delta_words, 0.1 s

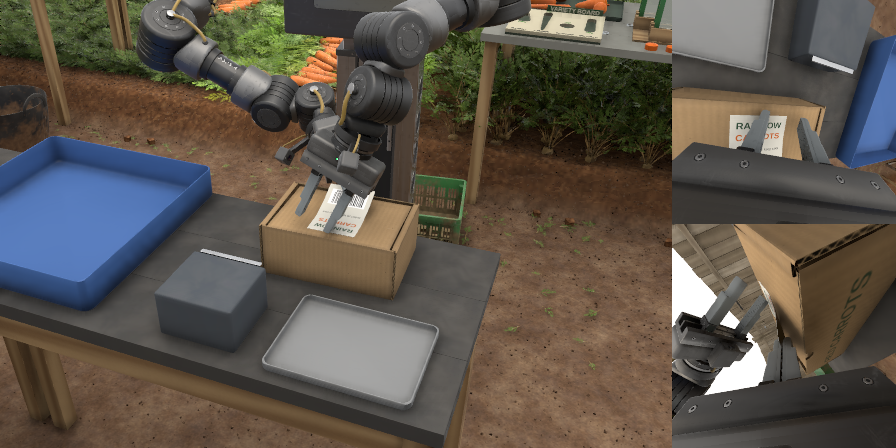R 24 564 971, 27 28 -92, 12 94 32, 0. L -26 558 880, -41 91 -6, -85 -36 38, 40. Base. Camera 671, 0 55 84, 100 -1 0

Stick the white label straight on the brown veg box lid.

R right 1 away 1 tipaway 0 open 12 L down 3 tipaway 0 open 1 B500500500
